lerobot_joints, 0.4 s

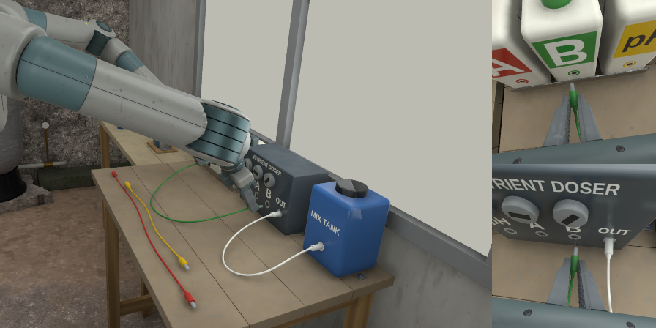R joints 72 27 -100 90 -137 57 -98, 739 -98 64, 51 11 -85, 0 -99 -13, 13. L joints 85 40 -120 92 -134 47 -101, 739 294 63, 51 4 -86, 1 -100 -4, 13. Torso joints 827. Base. Camera 145 -1018 591, 49 80 -34, 87 -49 9
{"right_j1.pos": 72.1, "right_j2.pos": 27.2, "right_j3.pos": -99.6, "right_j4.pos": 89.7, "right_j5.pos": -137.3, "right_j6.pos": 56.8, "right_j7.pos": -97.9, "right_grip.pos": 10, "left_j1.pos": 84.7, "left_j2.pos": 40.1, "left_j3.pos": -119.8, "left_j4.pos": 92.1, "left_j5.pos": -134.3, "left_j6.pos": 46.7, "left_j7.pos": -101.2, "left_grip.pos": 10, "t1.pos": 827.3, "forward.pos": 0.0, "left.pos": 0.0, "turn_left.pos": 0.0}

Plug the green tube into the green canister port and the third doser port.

{"right_j1.pos": 72.2, "right_j2.pos": 26.3, "right_j3.pos": -99.5, "right_j4.pos": 87.9, "right_j5.pos": -136.7, "right_j6.pos": 56.1, "right_j7.pos": -98.7, "right_grip.pos": 0, "left_j1.pos": 84.6, "left_j2.pos": 39.1, "left_j3.pos": -119.7, "left_j4.pos": 90.9, "left_j5.pos": -133.8, "left_j6.pos": 46.4, "left_j7.pos": -101.7, "left_grip.pos": 0, "t1.pos": 827.3, "forward.pos": -0.1, "left.pos": 0.0, "turn_left.pos": 0.0}
